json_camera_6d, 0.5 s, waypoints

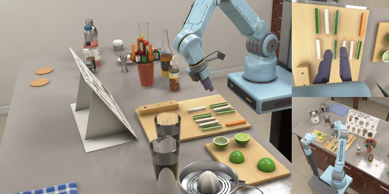R 238 -35 1358, 48 78 40, 45 18 -88, 17. Base. Camera 714, -8 -90 -43
{"arm": {"position": [0.238, -0.035, 1.358], "rotation": [0.756, -0.598, 0.267, 0.449, 0.176, -0.876], "gripper": 0.017}, "base": [0.000, 0.000, 0.000]}

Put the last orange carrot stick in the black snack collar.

{"arm": {"position": [0.304, 0.061, 1.303], "rotation": [0.700, -0.703, -0.122, 0.234, 0.388, -0.891], "gripper": 0.017}, "base": [0.000, 0.000, 0.000]}
